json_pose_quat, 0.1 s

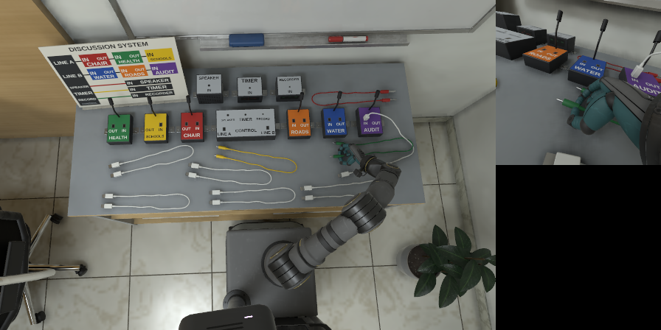R 437 -236 9, 0 57 -82, 100 -1 -1, 1, tips 15 28 90, 16 47 91, 5 37 55. Base. Camera 113 136 1280, 23 -2 -97, -4 -100 2
{"arm": {"position": [0.437, -0.236, 0.009], "rotation": [0.214, -0.680, -0.669, -0.210], "gripper": 0.001, "thumb": [0.015, 0.028, 0.090], "index": [0.016, 0.047, 0.091], "middle": [0.005, 0.037, 0.055]}, "base": [0.000, 0.000, 0.000]}

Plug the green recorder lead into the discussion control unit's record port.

{"arm": {"position": [0.433, -0.194, 0.048], "rotation": [0.269, -0.651, -0.699, -0.126], "gripper": 0.000, "thumb": [0.016, 0.043, 0.082], "index": [0.018, 0.033, 0.082], "middle": [0.005, 0.037, 0.054]}}
